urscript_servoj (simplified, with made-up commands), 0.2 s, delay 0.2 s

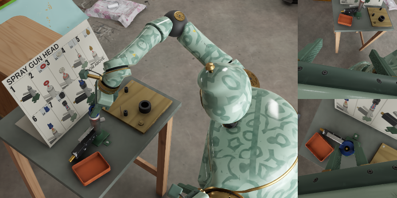R joints 135 27 -102 101 -112 83 30, 602 -65 164, 41 16 -90, 35 -94 0, 29. L joints 78 80 31 142 -88 127 -4, 276 272 317, 61 -45 -65, -59 -80 -1, 110. Torso joints 156. Base. Camera 213 651 1125, 17 -64 -75, -96 -27 1
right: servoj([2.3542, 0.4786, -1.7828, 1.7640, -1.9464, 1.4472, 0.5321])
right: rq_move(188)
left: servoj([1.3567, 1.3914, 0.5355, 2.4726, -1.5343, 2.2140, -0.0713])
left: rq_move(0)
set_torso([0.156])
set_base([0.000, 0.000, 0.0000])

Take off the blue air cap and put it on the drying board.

right: servoj([2.4239, 0.4829, -1.7588, 1.7236, -1.8945, 1.5210, 0.4733])
right: rq_move(207)
left: servoj([1.3577, 1.3936, 0.5332, 2.4730, -1.5318, 2.2101, -0.0695])
